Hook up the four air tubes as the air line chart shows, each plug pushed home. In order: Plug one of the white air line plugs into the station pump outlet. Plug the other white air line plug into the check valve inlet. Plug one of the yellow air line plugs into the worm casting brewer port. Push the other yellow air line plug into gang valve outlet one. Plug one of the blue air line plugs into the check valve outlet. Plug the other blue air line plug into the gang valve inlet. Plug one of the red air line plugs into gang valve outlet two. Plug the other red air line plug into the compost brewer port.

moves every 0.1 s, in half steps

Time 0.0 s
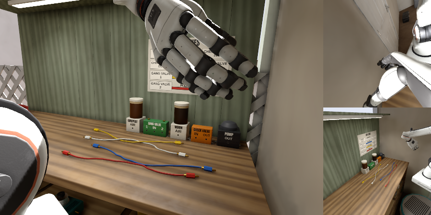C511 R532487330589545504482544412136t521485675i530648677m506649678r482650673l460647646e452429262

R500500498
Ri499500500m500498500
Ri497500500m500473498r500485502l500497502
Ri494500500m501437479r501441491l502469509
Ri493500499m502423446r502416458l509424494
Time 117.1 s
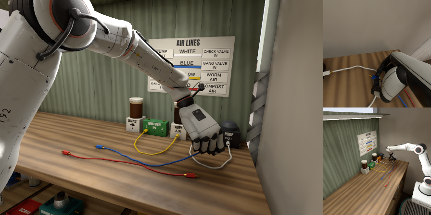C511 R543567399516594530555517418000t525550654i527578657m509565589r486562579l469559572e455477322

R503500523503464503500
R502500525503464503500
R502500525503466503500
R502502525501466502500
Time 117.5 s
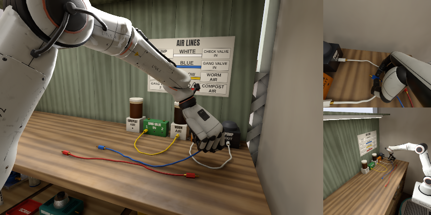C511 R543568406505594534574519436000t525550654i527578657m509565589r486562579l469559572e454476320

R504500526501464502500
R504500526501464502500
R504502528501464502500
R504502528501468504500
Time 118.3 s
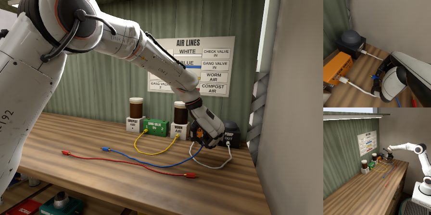C511 R543569416489594533592522468000t525550654i526578657m509565589r486562579l469559572e458478322

R500498498502500500500t502512494i502488493m500500498r500501498l500501499
Rt501510495i501490494m500500499
Rr499500500
Rm500500501l501499501
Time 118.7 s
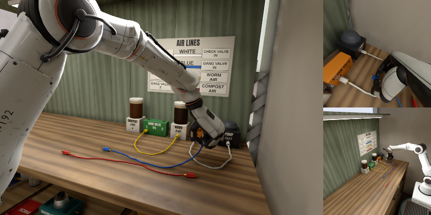C511 R544569416488594533592523468000t525550655i527578657m509565587r486562578l468560571e458478322

hold
hold
R505504515
R513512534500498500500
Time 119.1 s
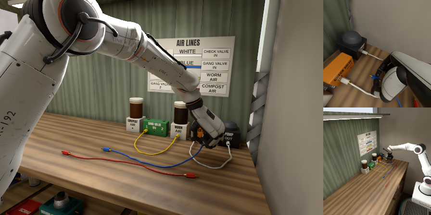C511 R544570419488594533592523468000t525550654i527578657m509565588r485562579l468559572e458479323

R521520552498496500500
R523520561498494500500t502513494i502488493m500499501
R523514561500494500500t502515493i502486492
R519508550500496500500t503517491i503484490
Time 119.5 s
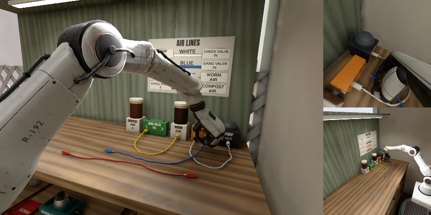C511 R549574432486594531593523471000t525550655i526577657m509564589r485562579l468559572e465488333

R513500532t503520490i504482489
R506498518t503522488i504480487
R503496507t503523488
Rt503519490i504482489m500501499
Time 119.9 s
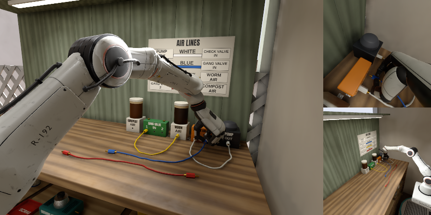C511 R551574436486594531593523472000t526550655i527578657m509564589r485562579l468559572e467493337

Rt502514493i502486492m500501498r500501498l500501499
Rt501510495i501490494
Rr500500499l501500500
Rm500500501r500499501
R500498500
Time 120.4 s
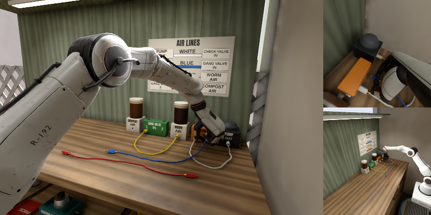C511 R551574436487594531593523472000t525550655i526577657m509565587r485562578l468560571e467492337

R501498504
R502498509
R502498511
R502498509
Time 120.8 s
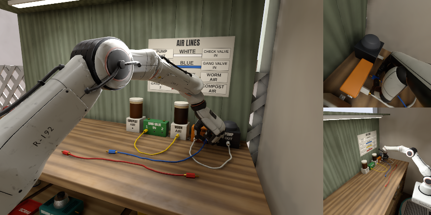C511 R551574437487594531593523472000t525550655i526578657m509565588r485561579l468560571e468494339

R503500507
R503498507
hold
Rt502513494i503488493m500499501l501500501
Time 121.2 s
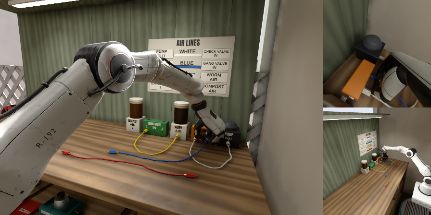C511 R552574439487594531593523472000t525550655i526578657m509565588r485561579l468560571e469495340

Rt502515493i503486492
Rt502517491i503484490
Rt503519490i503481488
Rt503521489i502479486
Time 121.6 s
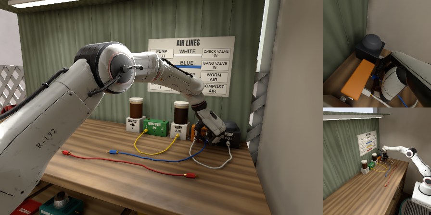C511 R552575438486594531593523472000t525550654i531578658m509564589r485561579l469560572e469496340

Rt503522488i500477484
R499494504500500500500i504478485
R501498506498502501500
R500498508498504501500
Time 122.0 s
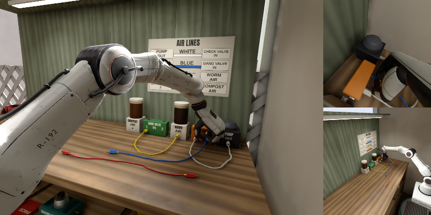C511 R552574439486594531593523471000t523551654i526578657m509564589r485561579l469560572e469497341

R502500509498504500500
R503500507
R502500509500502500500
R502500509
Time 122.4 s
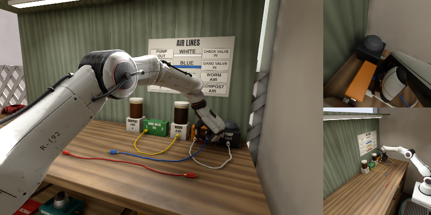C511 R553574440487594530592523468000t523551654i526578657m509564589r485561579l469560572e470499343

R504500509
R504500511
R504500511
hold
